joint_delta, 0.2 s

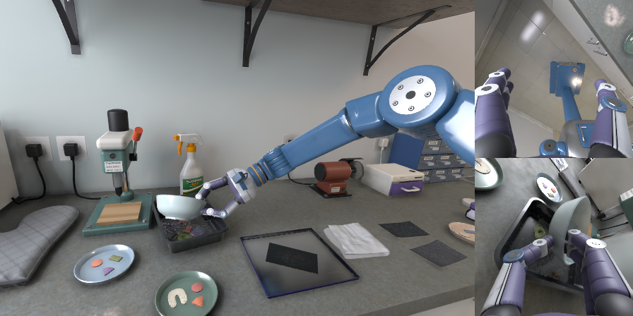R joints 126 32 69 55 -52 -75, 727 -317 79, 56 65 -51, 74 -12 66, 0, tips 0 -7 144, 12 11 146, -12 9 146. L joints 161 0 73 0 -88 90, 548 225 310, 0 0 -100, 0 -100 0, 126, tips 0 75 145, 12 -74 147, -12 -74 147. Torso joints 685. Camera 364 84 380, 53 -80 -29, -82 -56 5

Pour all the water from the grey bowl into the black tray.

R483499485527473525500t500528482i500477488m500478489 L501500501500500500500
